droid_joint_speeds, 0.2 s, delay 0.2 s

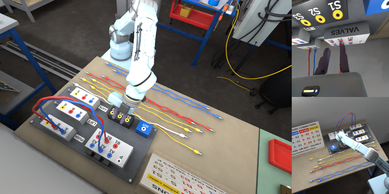R joints -58 41 -34 73 -18 58 24, 621 349 122, 51 -14 -85, 8 99 -11, 26. Torso joints 412. Camera 833 500 665, -54 -17 -82, -43 90 9

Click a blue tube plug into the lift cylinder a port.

[-0.07, -0.21, 0.12, 0.30, -0.24, 0.29, -0.55, 0.64, 0.000]
